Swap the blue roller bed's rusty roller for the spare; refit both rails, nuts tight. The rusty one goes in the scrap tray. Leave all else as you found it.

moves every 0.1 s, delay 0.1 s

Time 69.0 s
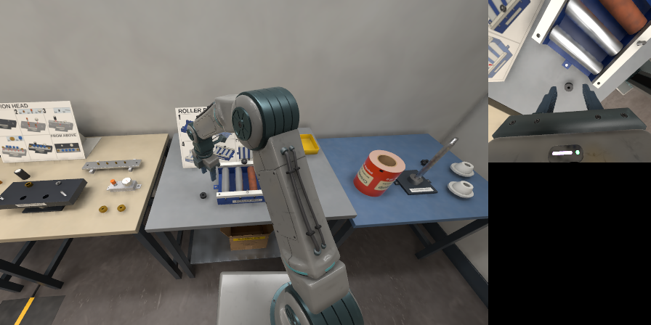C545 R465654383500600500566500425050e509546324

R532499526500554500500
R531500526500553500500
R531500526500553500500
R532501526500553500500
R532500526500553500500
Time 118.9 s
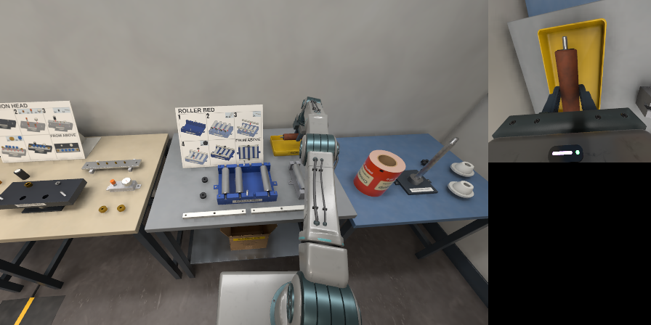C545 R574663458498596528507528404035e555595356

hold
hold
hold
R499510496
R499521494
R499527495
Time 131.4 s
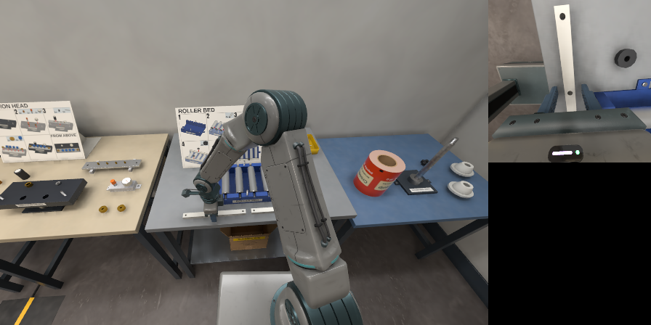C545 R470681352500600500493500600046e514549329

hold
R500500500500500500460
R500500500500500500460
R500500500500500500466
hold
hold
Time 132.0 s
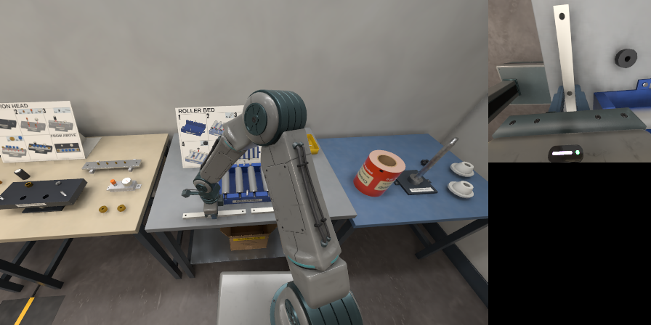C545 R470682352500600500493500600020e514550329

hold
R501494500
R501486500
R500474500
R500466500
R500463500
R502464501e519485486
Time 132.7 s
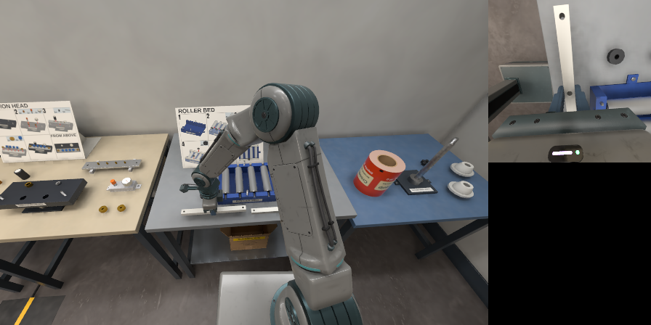C545 R470670352500600500493500600020e520542323

R507465510e521488489
R514469522
R521481535
R527493545
R531500549
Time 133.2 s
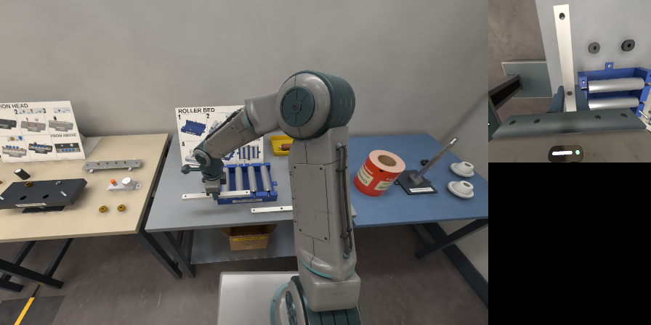C545 R477656363500600500493500600020e531540323

R531500550
R531500550
R531500550
R531500549
R529500546
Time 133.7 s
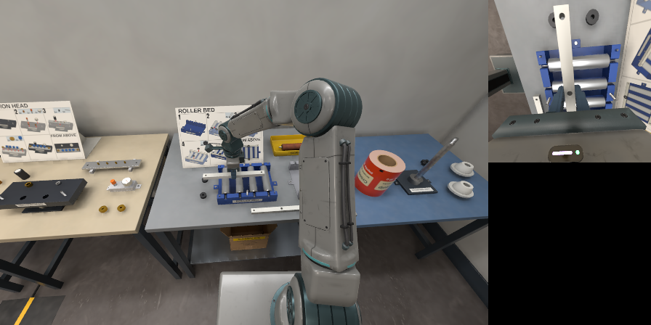C545 R493656389500600500493500600020e540549332

R523502538
R516504527
R509503514
hold
R500500500
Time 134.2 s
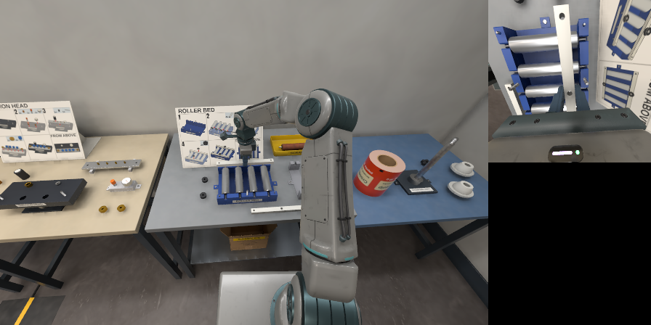C545 R502657403500600500493500600020e543555338

hold
hold
hold
R499500507
R498500514
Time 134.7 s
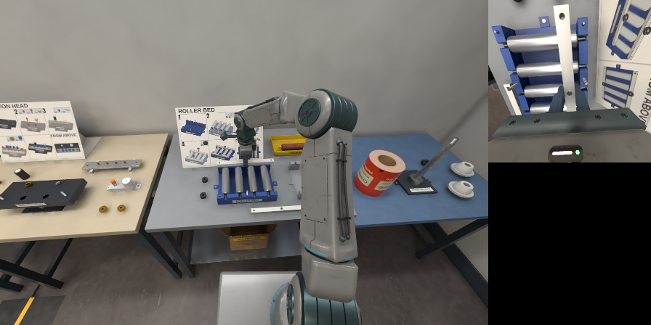C545 R502657403500600500493500600020e543555338

R497502519
R497503520500501500500
R498504515
R499505509
R500505503
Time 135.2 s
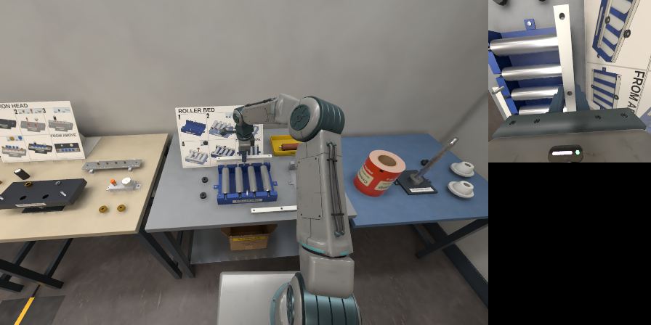C545 R501659412500600500494500600020e541562343

R500504500
R500505500
R500506500
R500507500
R500507499
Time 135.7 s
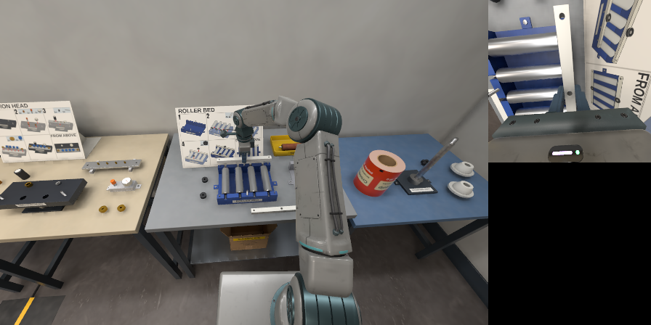C545 R501662413500600500494500600020e540563344

R500505499
hold
hold
hold
R500505500
R500510500
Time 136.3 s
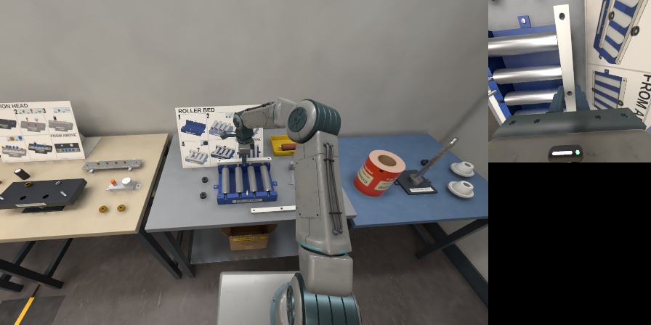C545 R501664413500600500494500600020e540564345

R500511500
R500508501
R500507500
R500506500
R500504500
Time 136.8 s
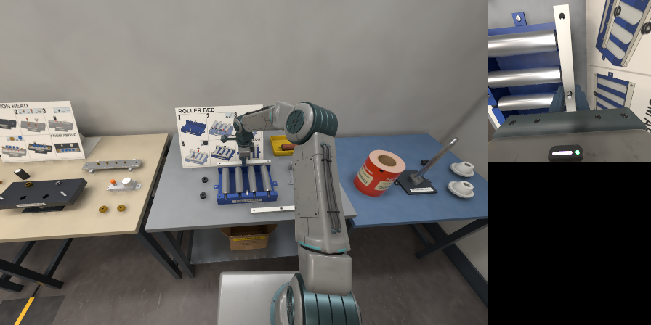C545 R501669412500600500494500600020e540566346

hold
hold
R501501500500500500523
hold
hold
hold
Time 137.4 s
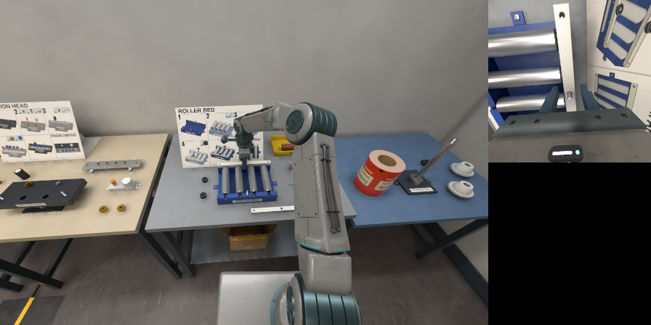C545 R501670413500600500494500600043e540567347

R500496500
R500491500
R500482500
R500474499
R505473491
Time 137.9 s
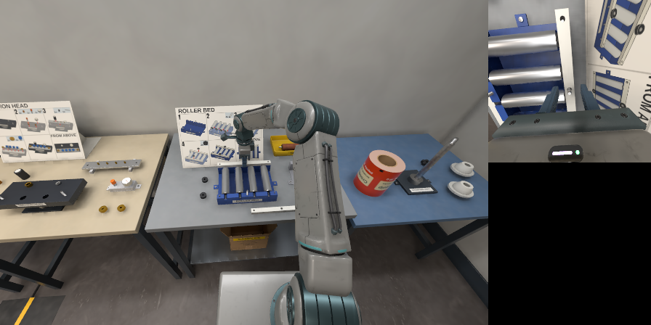C545 R501664413500600500494500600043e540565345

R516480477
R526489464500500500504e522470475
R531496457
R533500454
R533501453
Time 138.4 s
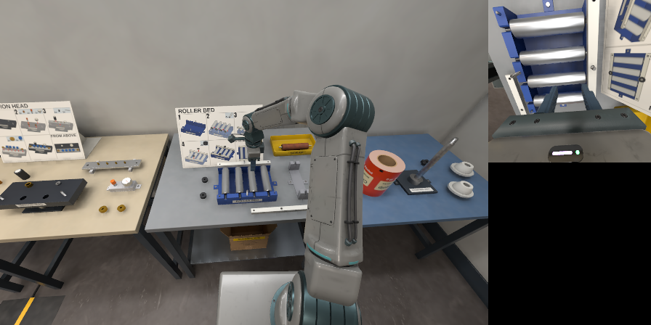C545 R512657397500600501494499600047e548551334

R534500453
R534500453
R533500453
R533500453
R532505456
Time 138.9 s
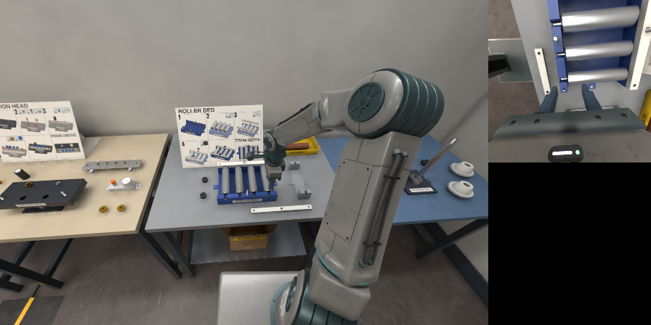C545 R531657370500600501494499600047e556535312

R529513460
R521521470
R511525484499499499500
R504521495
R501511500
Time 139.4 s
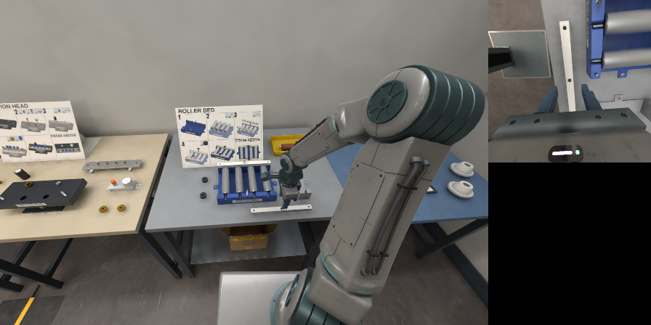C545 R540667357500600500493500600047e559535311

hold
hold
hold
R500508500
R500517500
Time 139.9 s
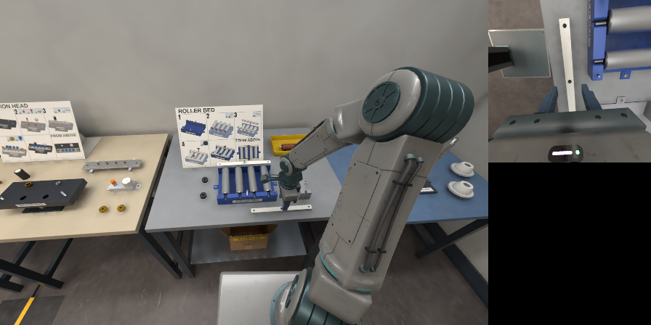C545 R540668357500600500493500600047e559535311

R500525500
R500527500
R500523500
R500516500
R500508500
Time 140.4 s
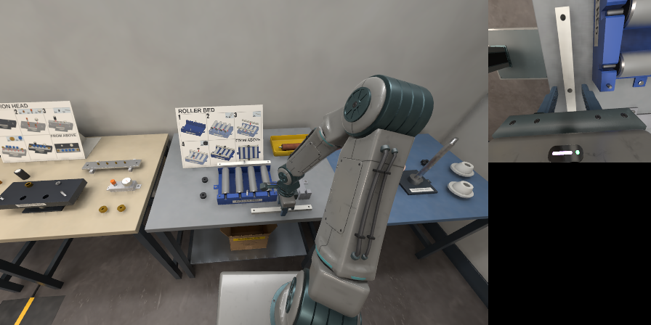C545 R540681357500600500493500600047e557542322

R500503500
hold
hold
R500500500500500501460
R500500500500500501460
R500500500500500500469
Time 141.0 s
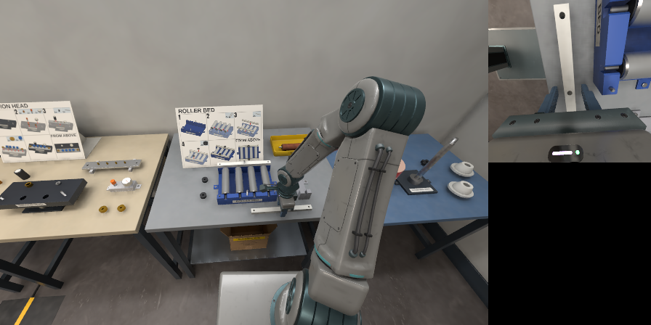C545 R540682357500600500493500600020e558543323

hold
hold
hold
hold
hold
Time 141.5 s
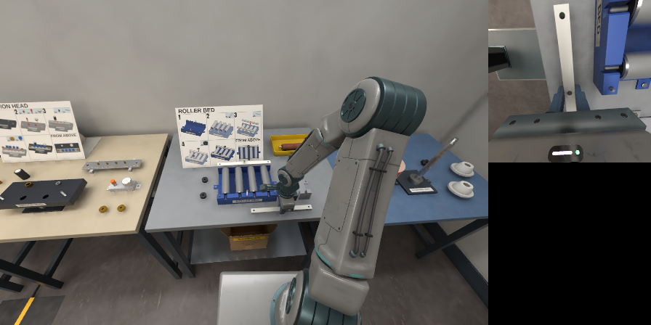C545 R540682357500600500493500600020e557543323

R500494500
R501487500
R501477499
R500470499
R498463500
R494460500
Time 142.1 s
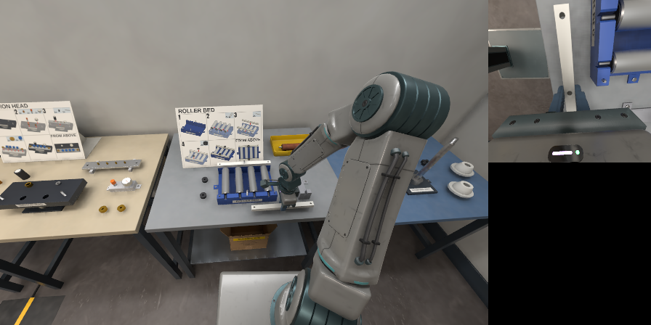C545 R540673357500600500493500600020e559538316

R481465501500500500500
R467474502
R456486504
R451495504
R450500503
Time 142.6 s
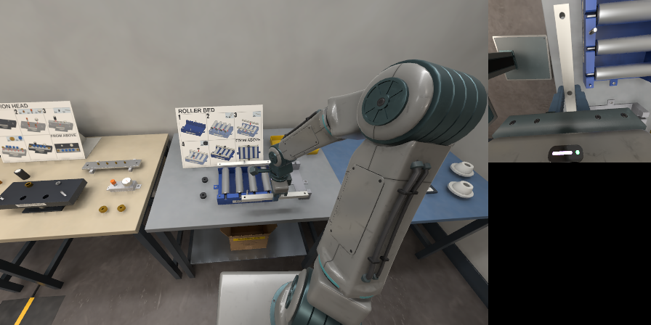C545 R525657358500600500493500600020e551532308

R452500504
R462500503
R473500502
R486500501
R495499500
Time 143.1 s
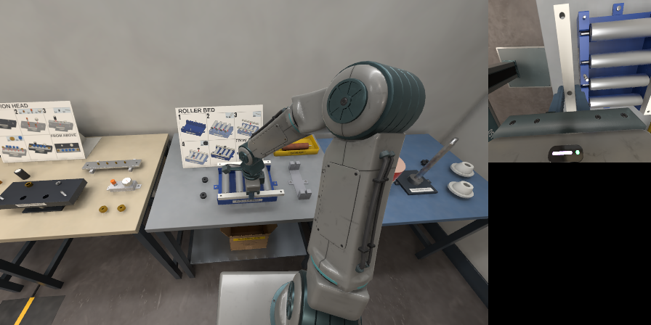C545 R506657359501600500493500600020e544534313

hold
hold
R499500507
R499501515
R499502520e505509514
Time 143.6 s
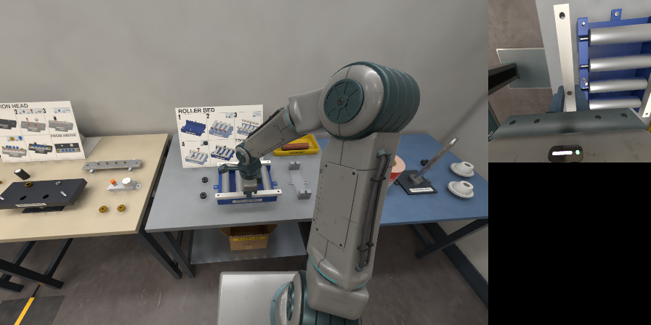C545 R505657361500600500493500600020e543535315

R498502520
R499503514
R499504508
R500504504
R500504502
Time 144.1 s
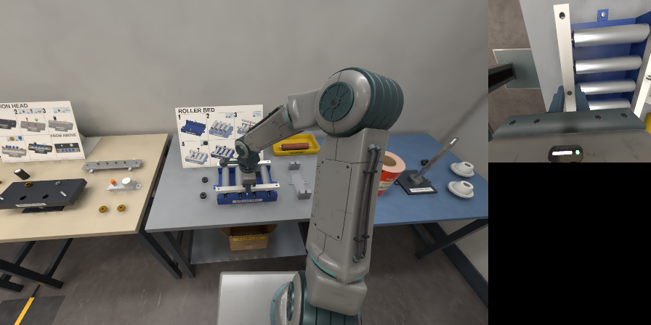C545 R504659368500600500493500600020e544538320

R500505500
R500507499
R500507500
R500507500
R500504500
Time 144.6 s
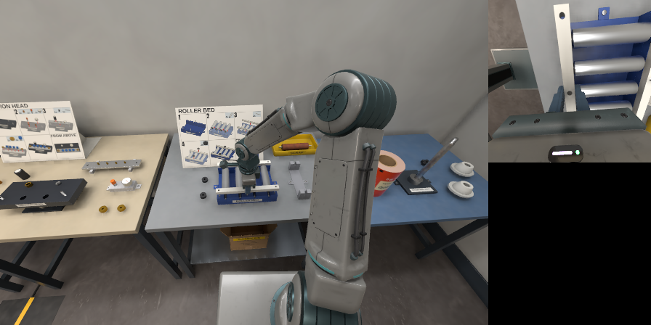C545 R504662369500600500493500600020e544540322

hold
hold
R500505500
R500510500
R500511500
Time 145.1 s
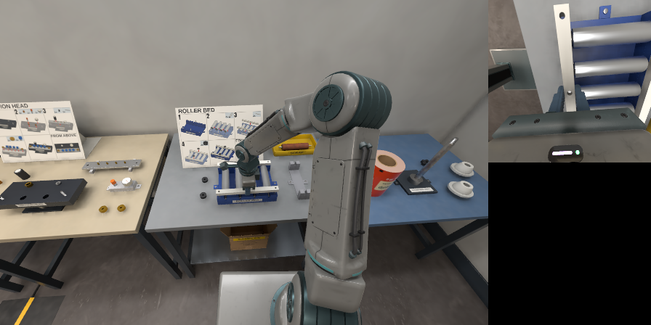C545 R504665369500600500493500600020e543540323

R500509500
R500507500
R500506500
hold
hold
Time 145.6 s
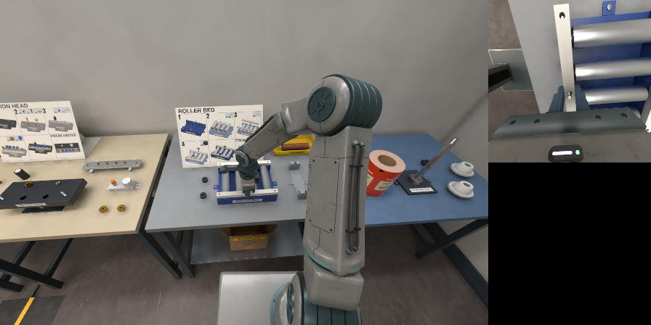C545 R504669369500600500493500600020e542543326

R501500500
hold
R500501500500501500523
hold
R500500499500500500500
hold
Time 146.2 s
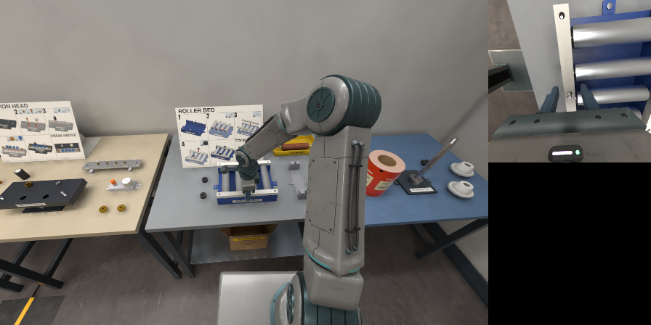C545 R504669369500600500494500600043e543543326

R500499500
R500496500
R500490500
R501485500
R498481501500498500500
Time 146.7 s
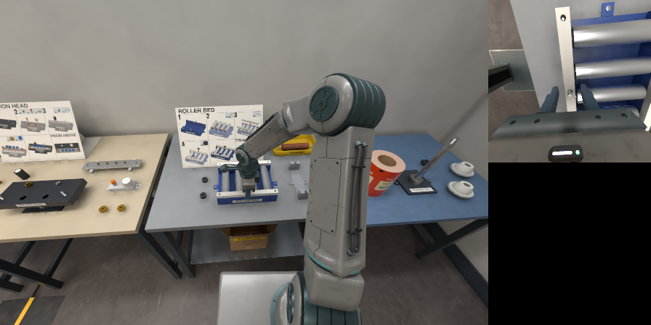C545 R504666369500600500493500600043e543541324

R486477508500487500500
R473475515500474500508
R460483523500468500500
R451493528500467500500
R447499530500468500500
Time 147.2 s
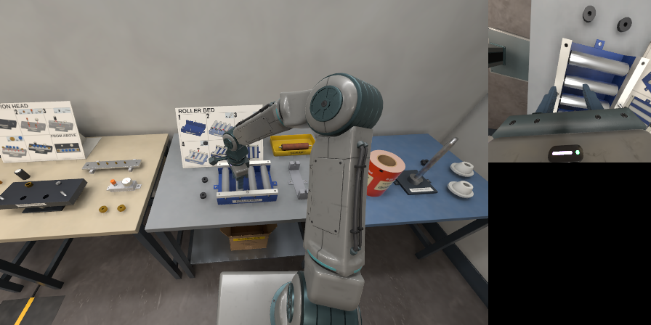C545 R489656378500600500452500588051e541545329

R447500530500468500500
R447499530501468500500
R447501530501468500500
R450509528501468500500
R457519524501469500500
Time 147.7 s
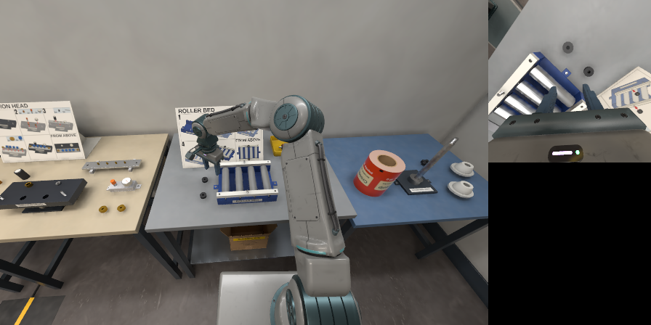C545 R464657392500600499414500551051e530560342

R473526516501475500500
R488527507501483500500
R498517502501492501500
R500506500
hold
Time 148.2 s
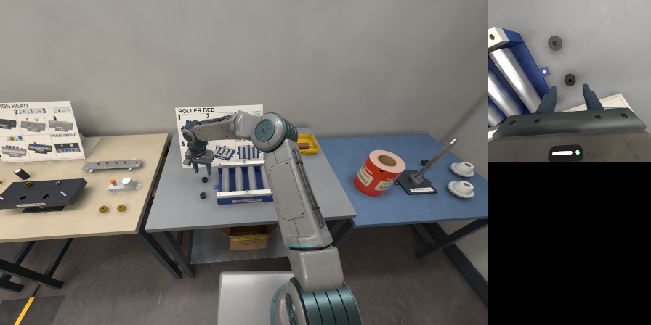C545 R454667398500600500402500521051e520575350

hold
R500508500
R499518500
R499526500e498516507
R499527500
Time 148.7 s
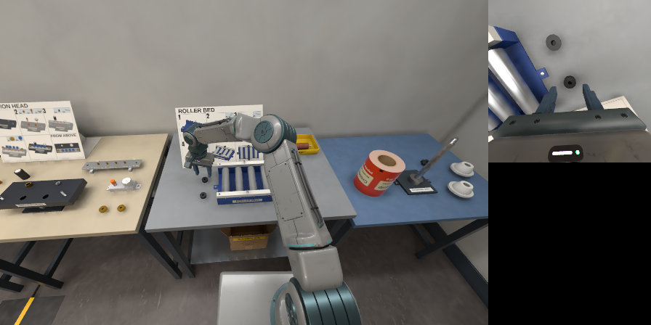C545 R454674398500600500402500521051e520579351

R500522500
R500515500
R501508500
R501504500
hold
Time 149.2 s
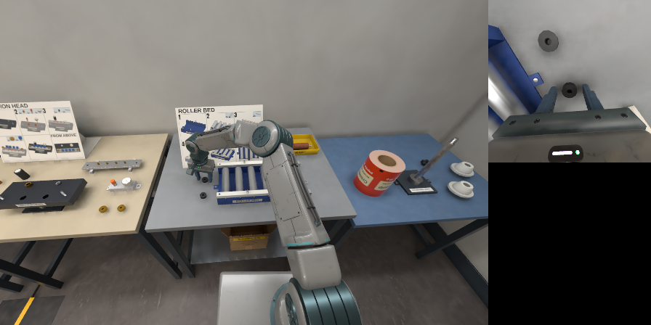C545 R454681397500600500402500521051e519583353

hold
R500500500500500500460
R500500500500500500460
R500500500500500500460
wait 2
R500500500500500500471
hold
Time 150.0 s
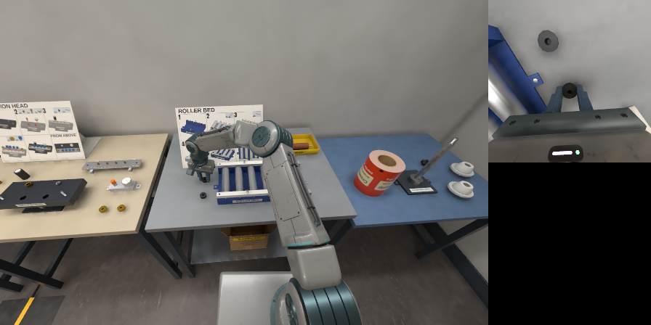C545 R453681398500600500402500521027e519583353

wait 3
R501494500
R501486500
R500475500
R500465500500499500500
R502458500500496500500
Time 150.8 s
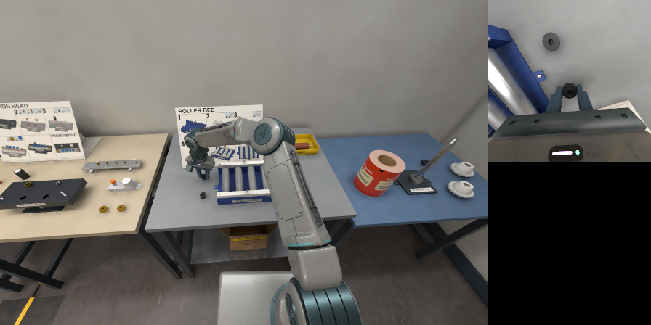C545 R454672398500600500402500521027e520578351

R507455502500492500500
R521461506499487499500
R534470510499483499500
R546484514500482500500
R551494516500482500500e540497501
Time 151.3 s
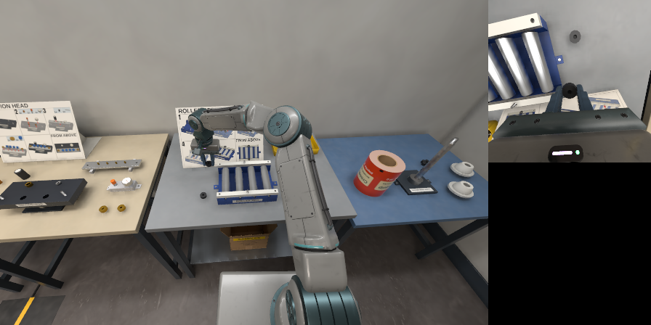C545 R464655401500600500400500500027e528570348

R553499517500483500500e540502502
R553501517500483500500
R552501517500483499500
R549501516500484499500
R539503513500487500500
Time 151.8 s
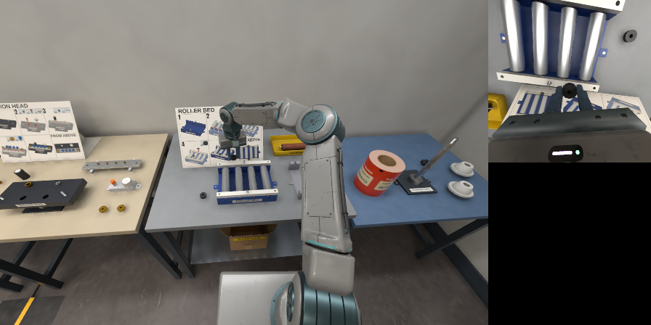C545 R494654410500600500406500466027e550570348

R528504509500491500500
R514503504500495500500
R505502501
hold
R500500500
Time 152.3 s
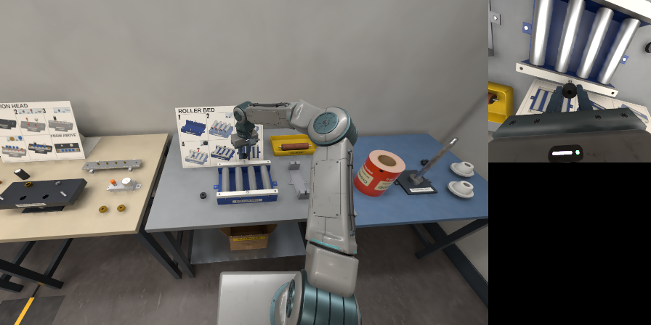C545 R501656413500600500409500458027e555571347

hold
R500505500
R500510499
R500512499
R500509500
R500507500
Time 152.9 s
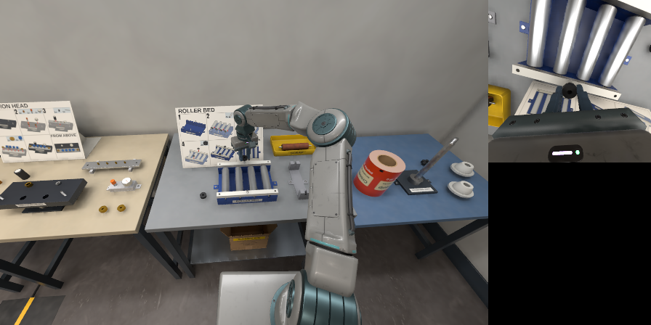C545 R501660412500600500409500458027e555572348

R500507500
R500507500
R500507500
R501507500
R500505500
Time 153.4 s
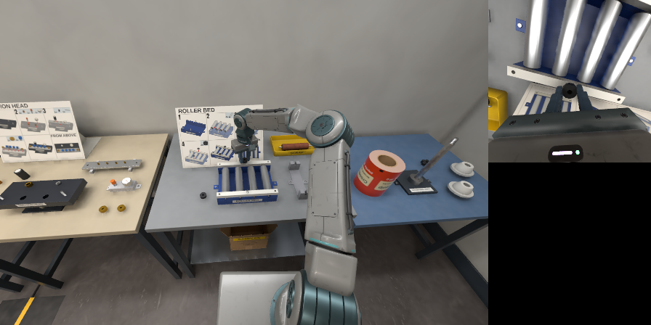C545 R501663412500600500409500458027e555574349

R501503499
hold
hold
R501503499500524500500
R501503499500549500500e492493498
R501503499500560500500
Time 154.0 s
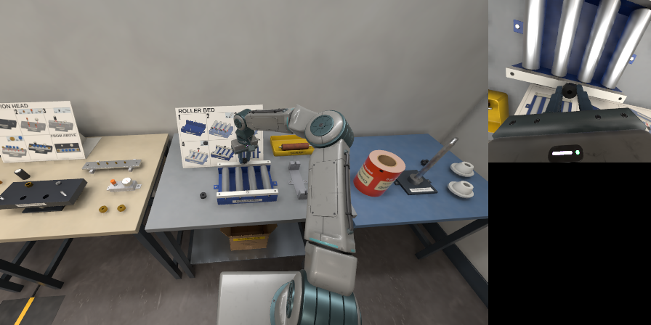C545 R501664413500600500402500479027e553573349

R501503499500560501500
R501503499500561501500
R501503499499561501500
R501503500499561501500
R501502500500561501500
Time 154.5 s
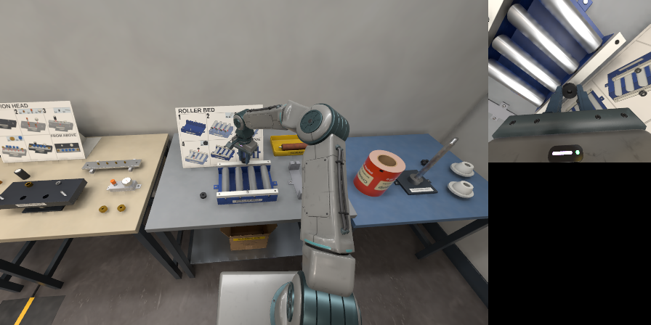C545 R501664413500600500436500577027e546567346

R501502500500561501500
R501502500500561501500
R501502500500561501500e486494497
R501502500500561501500
R501502500500561501500
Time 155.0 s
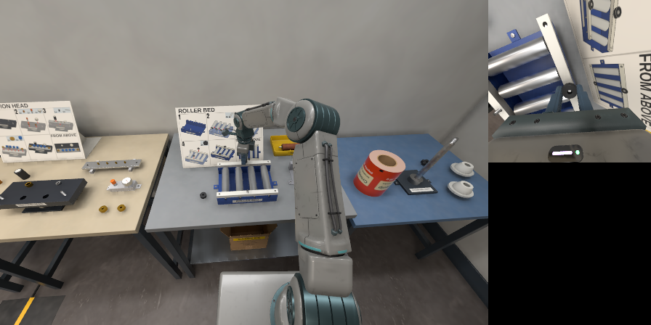C545 R501664413500600500540500592027e538562344

R501502500499561501500
R501502500499561501500
R501502500499561501500
R501501500500561501500
R501501500500561501500
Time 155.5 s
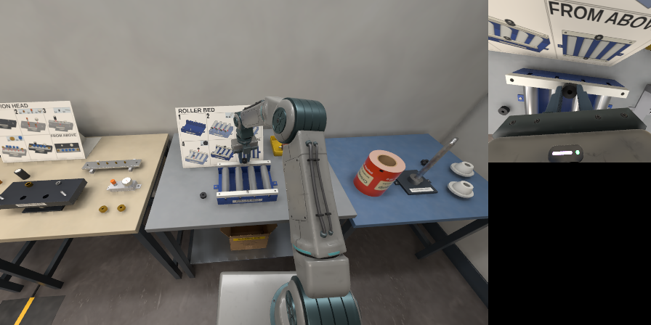C545 R501664413500600500600500507027e528559341

R501501500500561501500
R501501500500560501500
R501501500500560501500e486499497
R501501500500560501500
R501501500500561501500
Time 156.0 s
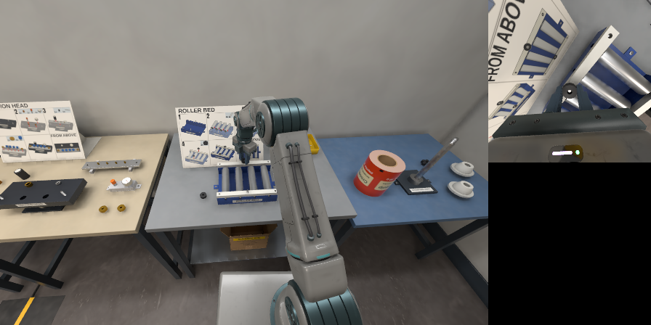C545 R502664413501600500552500414027e519559339

R501501500500561501500
R501501500500560501500
R501501500500560501500
R501501500500560500500
R501501500500560500500
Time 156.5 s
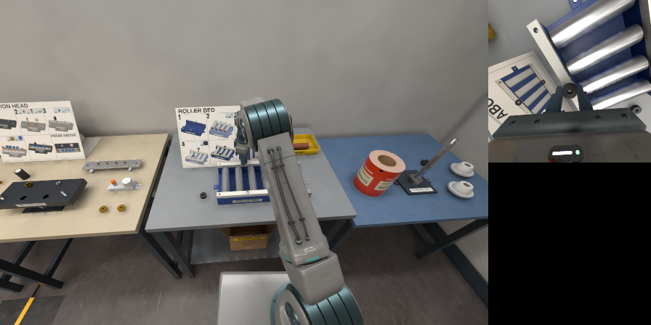C545 R502664413500600500457500410027e511560337

R501501500500560500500
R501501500500556500500
R501501500500536501500
hold
R501500500500502500500
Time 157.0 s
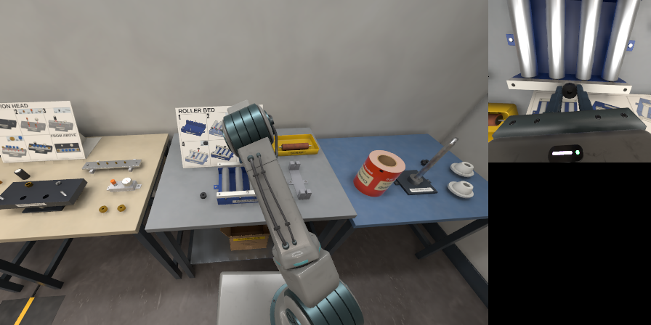C545 R502664413500600500401500483027e503562335

hold
hold
R501501500500498500517e498502500
R501501500500493500500e495503500
R500500500500473500500
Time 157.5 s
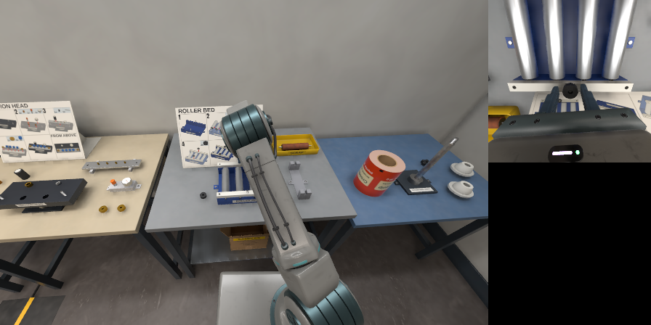C545 R502664413500600500402500482044e501562335

R499499500500452500500
R500499500500442500500
R500499500500441500500
R500500500500440500500
R500500500500440500500
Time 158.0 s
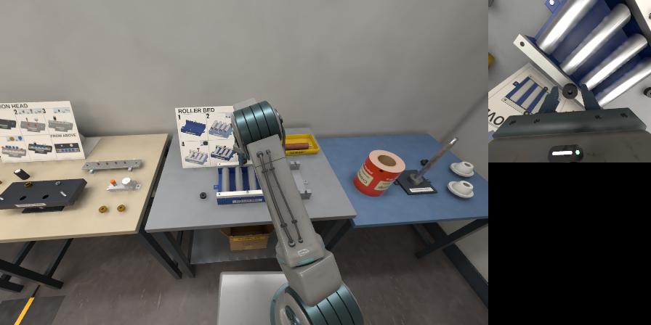C545 R502664413500600500461500408044e509560337

R500500500500440500500
R500499500501441500500
R500500500501441500500
R500500500500440500500
R500500500500440499500
